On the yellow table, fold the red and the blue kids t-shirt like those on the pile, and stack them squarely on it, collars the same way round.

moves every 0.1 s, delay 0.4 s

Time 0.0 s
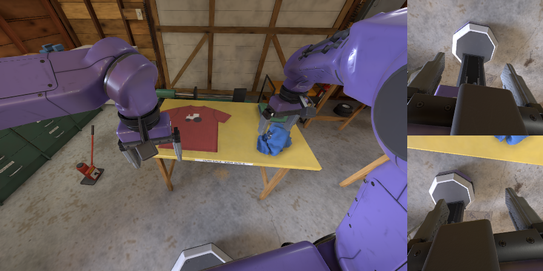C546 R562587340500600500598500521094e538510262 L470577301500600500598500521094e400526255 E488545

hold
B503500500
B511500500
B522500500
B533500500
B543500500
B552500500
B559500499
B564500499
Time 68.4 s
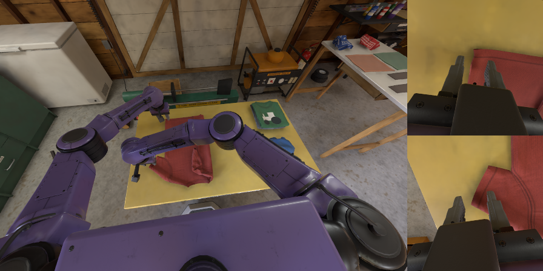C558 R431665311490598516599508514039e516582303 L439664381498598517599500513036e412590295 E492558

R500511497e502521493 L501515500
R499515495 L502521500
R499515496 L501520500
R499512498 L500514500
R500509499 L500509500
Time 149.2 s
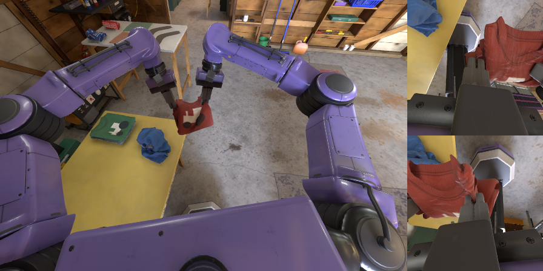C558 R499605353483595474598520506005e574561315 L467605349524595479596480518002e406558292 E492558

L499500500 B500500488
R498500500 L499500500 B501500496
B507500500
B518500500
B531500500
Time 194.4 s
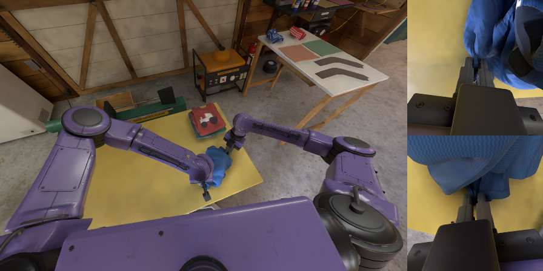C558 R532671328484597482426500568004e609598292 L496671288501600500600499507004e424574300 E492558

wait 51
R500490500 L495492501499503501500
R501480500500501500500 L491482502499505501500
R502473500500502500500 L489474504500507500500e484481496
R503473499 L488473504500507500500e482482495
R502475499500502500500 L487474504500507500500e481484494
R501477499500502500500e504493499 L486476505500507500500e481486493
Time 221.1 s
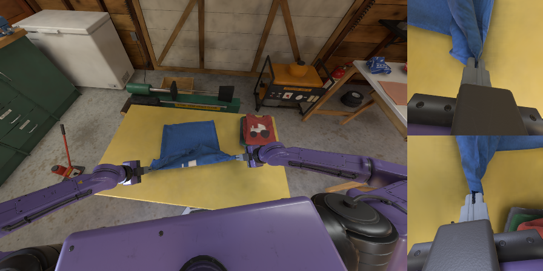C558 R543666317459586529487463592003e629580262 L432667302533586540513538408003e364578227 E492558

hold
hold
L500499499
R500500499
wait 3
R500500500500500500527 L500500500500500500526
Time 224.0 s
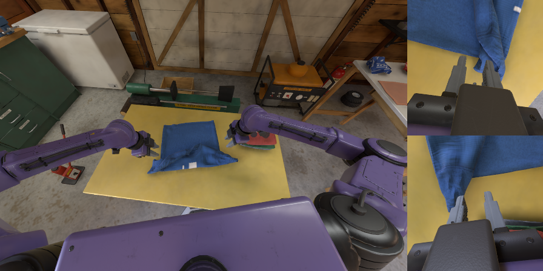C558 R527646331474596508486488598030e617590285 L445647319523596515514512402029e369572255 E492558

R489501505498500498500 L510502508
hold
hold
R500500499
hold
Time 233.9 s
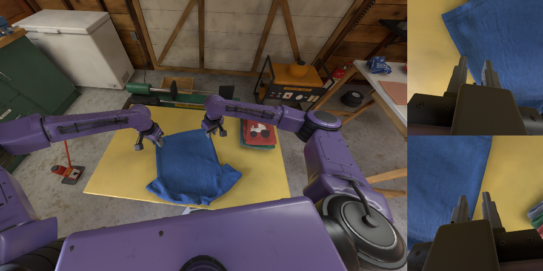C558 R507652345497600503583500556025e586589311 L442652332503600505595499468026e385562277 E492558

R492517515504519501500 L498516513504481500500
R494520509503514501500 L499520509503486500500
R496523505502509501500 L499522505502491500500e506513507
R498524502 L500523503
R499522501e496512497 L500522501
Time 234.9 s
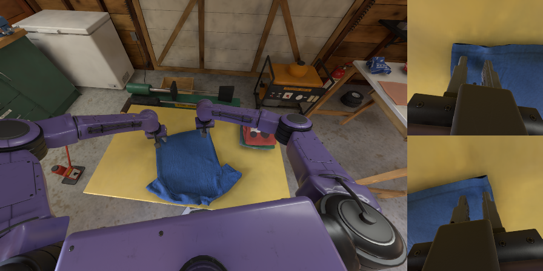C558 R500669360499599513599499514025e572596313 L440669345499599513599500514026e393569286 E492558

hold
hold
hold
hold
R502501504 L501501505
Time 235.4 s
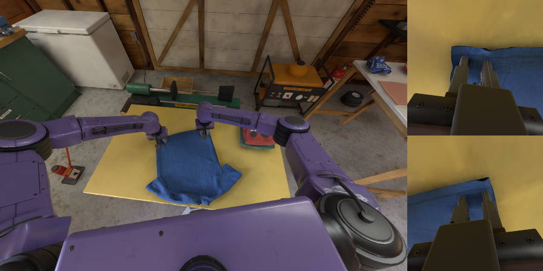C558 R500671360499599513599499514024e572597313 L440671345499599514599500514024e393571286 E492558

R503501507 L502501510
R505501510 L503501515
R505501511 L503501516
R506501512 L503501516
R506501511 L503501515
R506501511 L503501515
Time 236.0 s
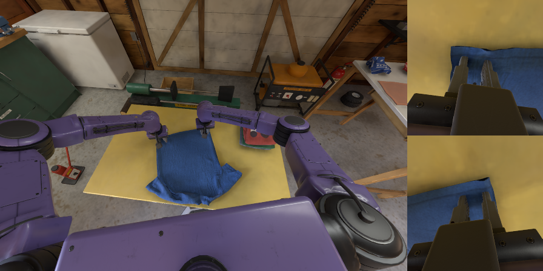C558 R500671362499599513599499514025e572597313 L441671347499599514599500514025e394571287 E492558

R505501511 L504501515
R505501511 L504501515
R506501511 L504502515
R506501511e499503499 L504501515
R506501511 L504501515
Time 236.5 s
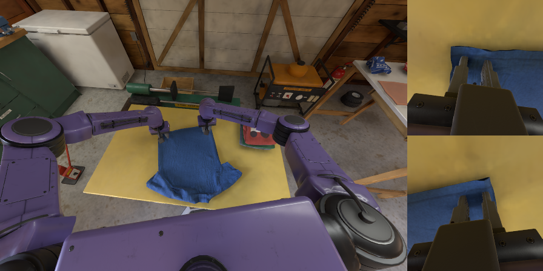C558 R503671367499599513599499514025e571597313 L442671355498599513599500514025e400573291 E492558

R506501511 L504501515
R506501511 L504501515
R506501511 L505501515e511509505
R506501511 L505501515e511511505
R506501511 L505502515
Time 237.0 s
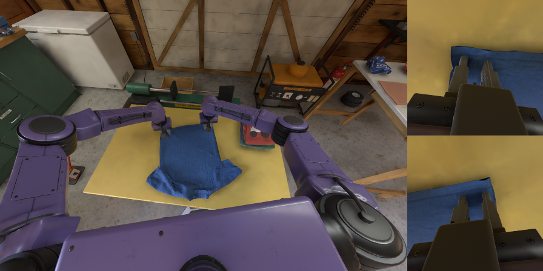C558 R506671371499599513599499514025e570597313 L444671361498599513599500514025e405575293 E492558

R505501510 L504502514
R504501507 L503501510
hold
hold
hold
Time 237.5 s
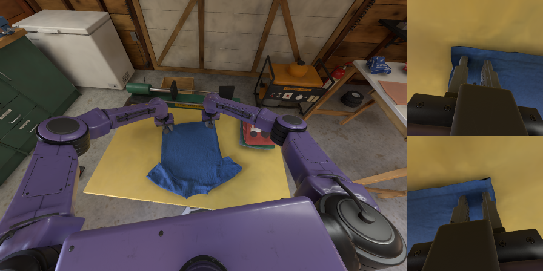C558 R508671376499599513599499514025e569597314 L446671367499599513599500514025e409578295 E492558

R499490497500501500504 L500492500500500500504
R498480493500501500506 L499484500500500500506
R497476488e514490500 L499481500
R496479482e515494498 L499486500
R495483474501499500500e516496498 L498492499
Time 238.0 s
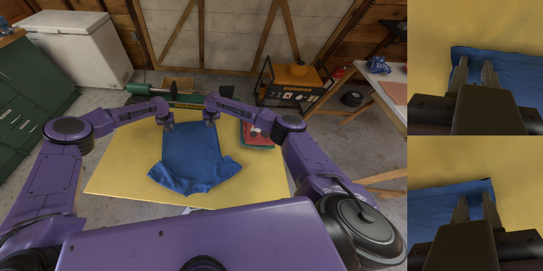C558 R509671377499599513599499514026e569597314 L447671369498599513599500514025e411579296 E492558

R493485466e519495497 L498495500
R492487457500500501500e521494496 L498496500
R490488450500500501503e519494496 L499497500500500500503
R489488444500500501500e517494496 L499497500
R487489441e512496497 L498498500
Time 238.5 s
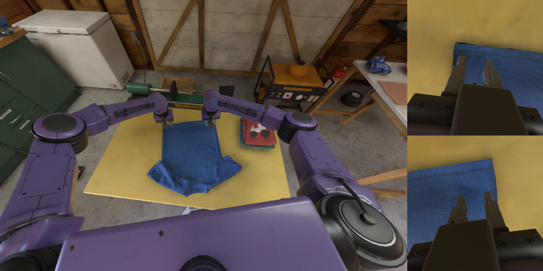C558 R507662369499599514599499514031e574594313 L446665369498599514599500514031e409575295 E492558

R485491439500500501500e506496499 L498498500
R482492439e500496501 L497498500
R481493440e494496503
R479494443500500501503e488497505 L497499500
R478495449e482499506
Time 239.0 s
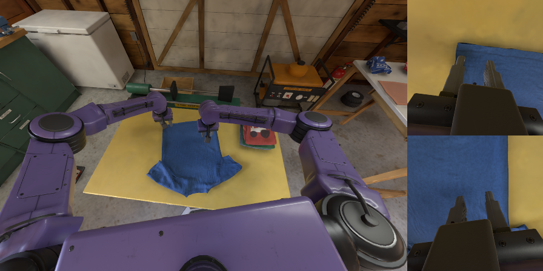C558 R502656345497599515599501514034e583591312 L445664369498599514599500514034e408575295 E492558

R476496456e477500507 L497499500500500500503
R474497466500500501500e473499507
R471499474e470501506 L497500500
R467500481499499501500e467503505 L498500500
R462501484499499502500e463506503 L497500500
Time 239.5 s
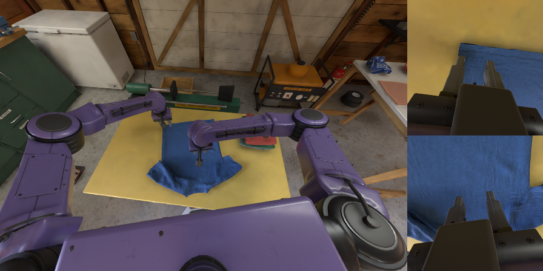C558 R492653318496599516599502514037e578589314 L444663369498599514599500514036e408574295 E492558

R457502486499499502500e460505502
R452502487499500503503e456506499 L497500501
R449503487498500502500e453507496
R448504487498500502500e452507493 L497500500
R448505488499499502500e453508490 L498500500
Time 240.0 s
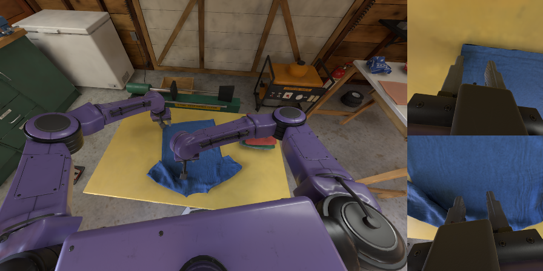C558 R478653309494599515599504514037e566590316 L443663369498599513599500514037e407574294 E492558

R449505489499499503500e455508487 L497500500
R452506490499500503500e459508485 L497500500
R456507492499500503500e463507484
R461510494e467508483 L497500499
R466513495e471507483 L497500499
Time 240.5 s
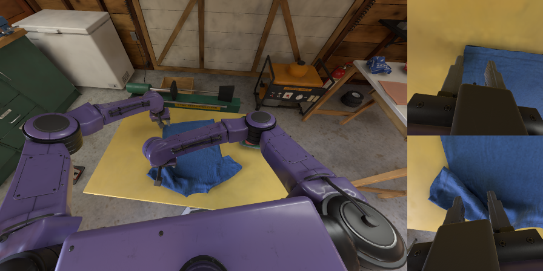C558 R455655303492599513599506515040e544593314 L442663369498599513599500514037e407574294 E492558

R470519496e472510481 L496500499
R474521497 L497500500
R483517498
L499499500
hold
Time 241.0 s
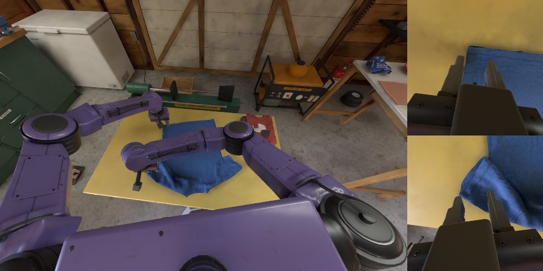C558 R437659300489599512599509515040e527596306 L441663369498599514599500514037e406574294 E492558

hold
hold
L500500500
hold
hold
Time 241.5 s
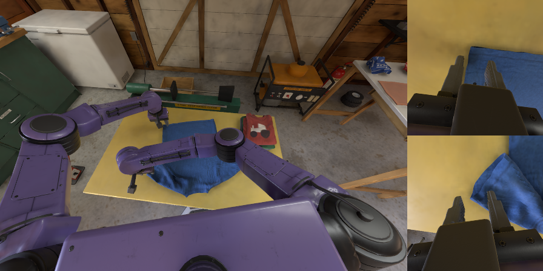C558 R431665299489599512598509515040e520599301 L440663369498599513599500514037e405574293 E492558

R501500501
hold
hold
hold
R500507499 L498510500
R500513498 L496519500
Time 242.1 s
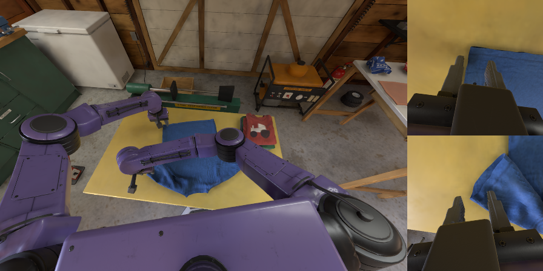C558 R431665299489599512598509515040e520599301 L440663369498599514599500514037e405574294 E492558

R500516498 L496523500
R499513499 L497517500
R500510499 L499511500
R500507499 L500507500
Re501505498
hold
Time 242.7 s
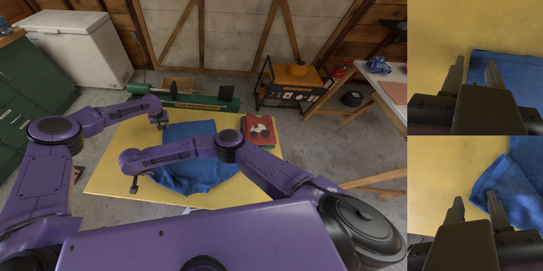C558 R431668299489599512598509515040e520600300 L439669369498599513599500514037e406577294 E492558

hold
hold
R501502500500500500495 L501502500500500500494
R501502500500500500489 L502502500500500500489
L503502500
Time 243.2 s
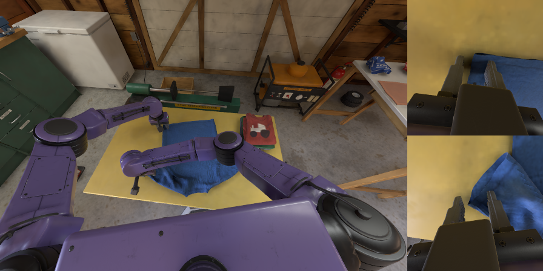C558 R431671299489599512598509515039e519602300 L438671369499599514599500514036e407579295 E492558

R500502501500500501494 L503502500500500500494
R501502501 L503502500
R501502501499500501494 L503502500500500501496
L503502501
R501502501500500500494 L503502501500500500495
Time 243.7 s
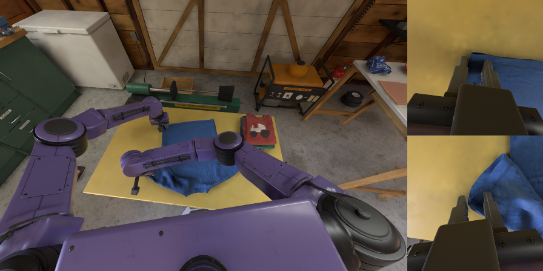C558 R431671299489599512598509515028e519602299 L439671369499599514599499514025e407579294 E492558

hold
R501502501500500500495 L503502500500500500495
R501502501500500500495 L503502500500500500495
R501502501 L503502500
L503502500e501504501
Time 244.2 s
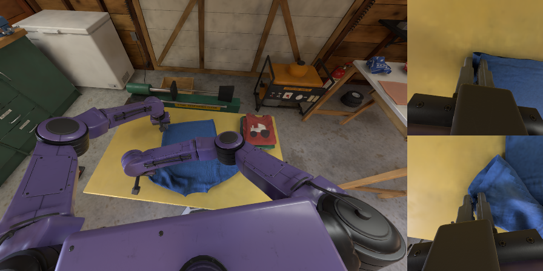C558 R431671299488599512598510515010e520602300 L440671369498599514599500514010e408578295 E492558

R501503501 L504502500e501505501
hold
hold
hold
hold
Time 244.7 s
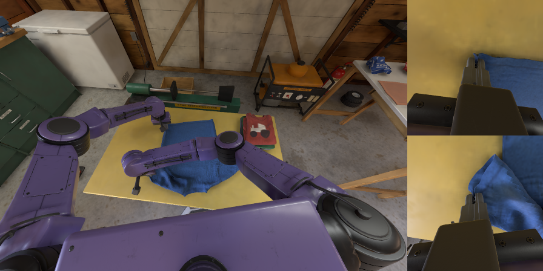C558 R432671299488599512598510515003e520602300 L441671369498599514599500514003e409579295 E492558

R504489496501500501500 L502498500
R506476492502500502500 L504494501
R508466490502500503500e512486513 L505490501
R510465491502500503500e513488512 L506488501
R513466494502500503500 L507487501
R517468497502499503500 L508488501501500500500
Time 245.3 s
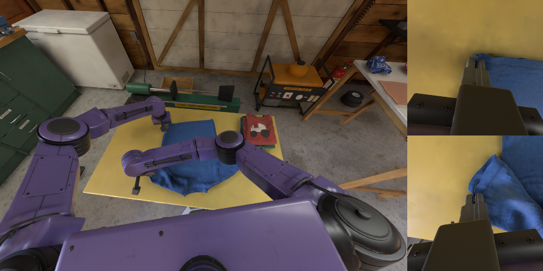C558 R432670298488599512598510515003e521601301 L442671369499599514599499514003e409579295 E492558

R521469498501499504500 L509488501502500500500
R526471500501499504500e528488516 L509488501502500501500
R528473501501500503500e531490515 L510489501502500501500
R530476502501500503500e532492513 L512490501502500501500
R531479503499499503500e534490512 L513491502502499503500
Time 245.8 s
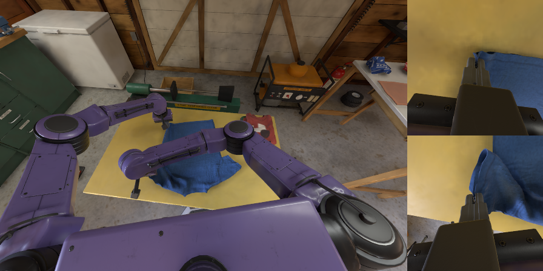C558 R438654295482597516597515516003e530594309 L445666370499599515599499514003e409575295 E492558

R532481503498499502500e535492510 L513491503502499506500
R534483504498499502500e538494508 L515493502502499508500
R536485504497500502500e540496506 L516493502503498508500
R537489504497500502500e541500503 L517495502503498508500
R536495504497500502500 L516497502503498508500
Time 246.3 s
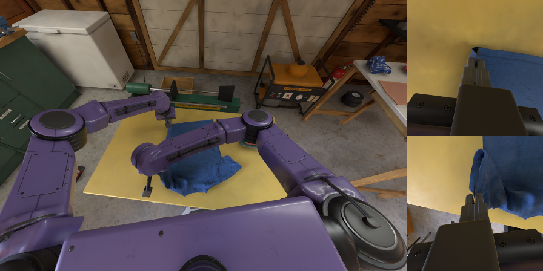C558 R450643295477596517596520517003e542590314 L450661370497598518599501514003e411572296 E492558

R535503504497499503500 L516500502503499507500
R534509504496499503500 L516502502503499507500
R533515504496499503500e545515489 L517505502503499506500e523507504
R532520504496500503500e545518485 L517507502502498506500e524510504
R531523504496500503500e544518482 L516508502502498506500e524511503
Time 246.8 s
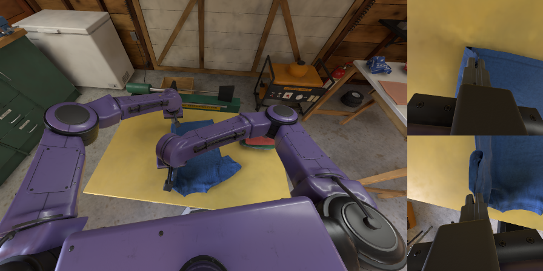C558 R466637297473595513595525517003e560589316 L457659371484596521598512517003e420569299 E492558

R530525504496500503500e543515480 L515508502503498506500
R529525503497499504500e541514477 L513509502503499506500
R527525503497499505500 L512509501502499505500
R525526503498499505500 L510509501501499505500
R523528503498500505500 L509510501501498504500
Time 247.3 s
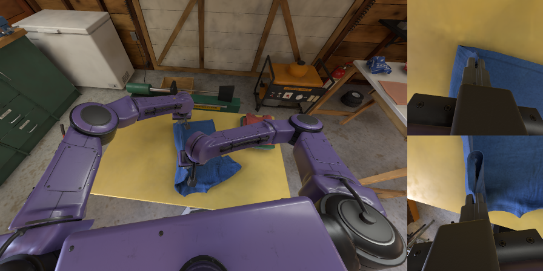C558 R482645299467594506593532516003e585597309 L465661373473593525595522521003e433573301 E492558

R522530502498500505500 L508511501502498504500
R520529502499500505500 L507510501502499504500
R514520502 L505507500
R506510501e508504491 L502503500500500502500
L500501500
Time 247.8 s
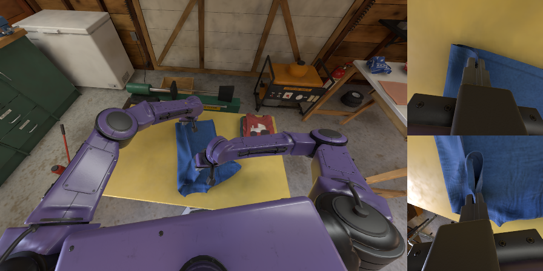C558 R493656301461592503591539516003e598600300 L469665373466590526593529523003e441577301 E492558

hold
hold
hold
hold
L500499500
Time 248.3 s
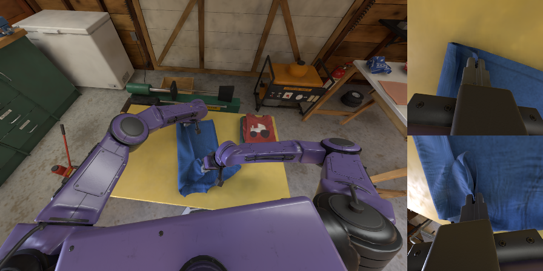C558 R498664301457590502589543516003e605602294 L471668373462588527591532524003e446581300 E492558

L500499500
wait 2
R500503500499500502500 L499500499
R499507500499500503500 L497501499500499501500
R498509499499499504500 L495502499
R498509499500499504500 L495503499500499502500
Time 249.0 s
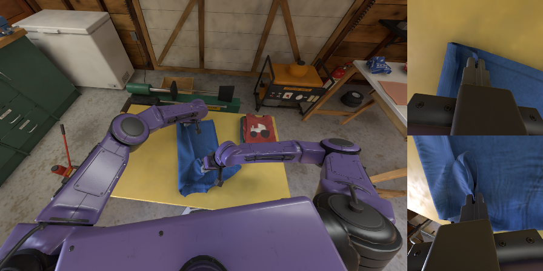C558 R498664301457590502589543516003e605602294 L472668373462588527592532524003e446581300 E492558

R498510499500500504500 L495503499
R498509500500500503500 L496502499500499502500
R498506500 L497501500
hold
hold
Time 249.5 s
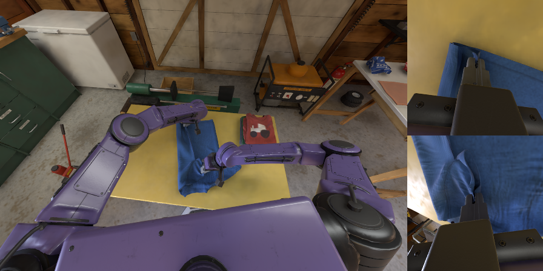C558 R498667301453588501587546516003e606603292 L470669373460588526591533525003e446581300 E492558

hold
hold
R500500500500500500519 L500500500500500500519
hold
hold
hold
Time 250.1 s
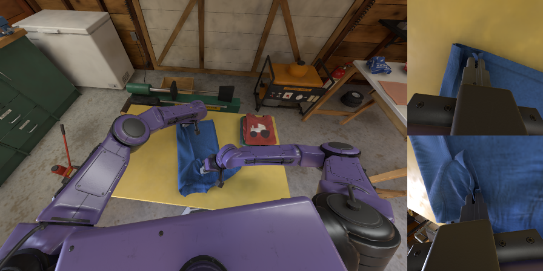C558 R497669301451587501586549516003e606604291 L469669373459587526590535526003e447582300 E492558

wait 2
R501499500 L501499500
R507491501 L505491500501501499500
R514483502 L510482500502501498500
R521477504500500498500 L510475498502501497500
R526477506501500496500 L507474492501502495500
R534478514502501491500e517479491 L500474482498502493500e467469502
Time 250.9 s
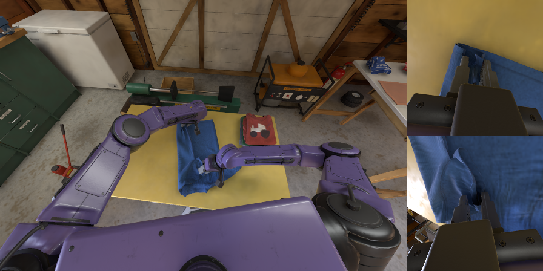C558 R497669301450587501586549516022e606604292 L469669373459587526590535526022e447582300 E492558

R541479523503502487503e516478491 L493475471495502491503
R544479534504502485500e512478494 L490475458493503490500
R544481541505502484511e508479498 L489477449493503489511
R537485545505501484500e500485506 L492482445493503489500
R528490545504501484500e493492513 L496487444493502490500
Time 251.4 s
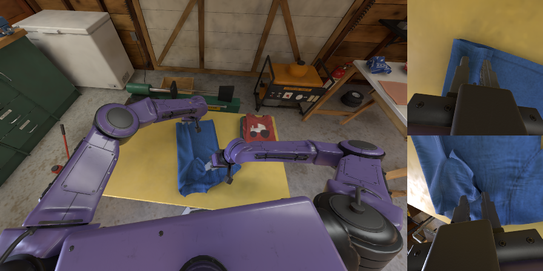C558 R509659305457590503589543516024e614594287 L472658369466590528593528524023e436568301 E492558

R513495546503501487500 L503494446494502492500
R501499547502501490500 L510498447495501493500
R493501551502501492500 L516501445496501494500e490489493
R490503554502501493500 L521502443497501495503e496492496
R489503556501501494500e465506528 L525502443497501495500e502493498
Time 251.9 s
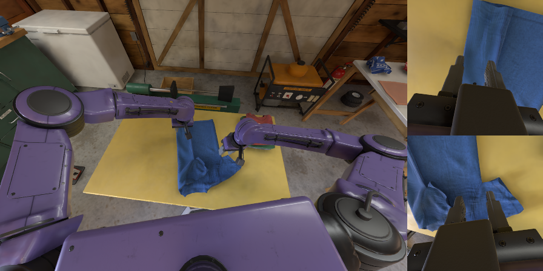C558 R526652323479597510597519516036e614588290 L469649346482596520597514517036e416554295 E492558

R488504556501501494500e463505526 L528502446497501495500e508493500
R488504552501501494500e463504524 L530502452497501495500e513496503
R489504547502501494500e464502521 L531503460498500495500e516499505
R491504539502501495500e469502516 L532503471498500495500e518503506
R492505531e475502512 L534503480499501495500e521505507
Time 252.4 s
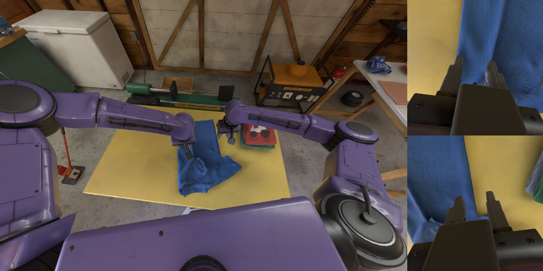C558 R523653347491599511599507515036e600589303 L477649321491598516599506515039e415550293 E492558

R493505525e480503508 L540503488499501496500e527507508
R494506522e482503506 L546504493500501496500e535510509
R495506519501500500500e484504505 L554505497e541513509
R496507517 L558506500501500496500e545515507
R496507514 L559507501500500496500e547516504
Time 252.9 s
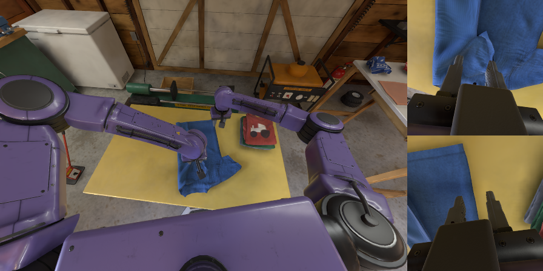C558 R519654365499599512599500514036e588590310 L490650307498599514599500514039e421550295 E492558

R496507512 L558507502500501496500e543519502
R496507510 L554508503501501497500e540521500
R497507509 L549509503501501497500
R498508507 L543511503501500497500e532523497
R498508506 L539514503e526532497
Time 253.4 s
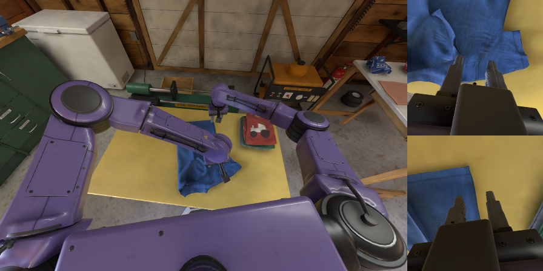C558 R516658374499599513599499514036e579592313 L517653305504599514599494514039e444557299 E492558

R498509505 L535517504501500498500e520541498
R498508503 L531518504e518544495
R499506502e497503500 L520513503e510531496
L509507502
hold
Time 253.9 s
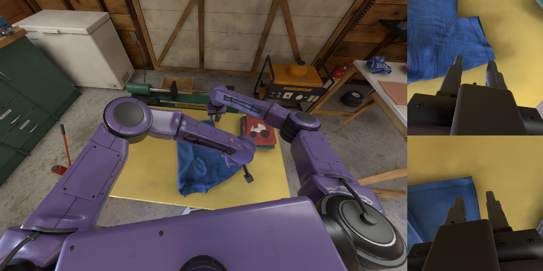C558 R515661378499599513599499514036e575593313 L538659307507599514599491513039e459570297 E492558

hold
hold
hold
hold
hold
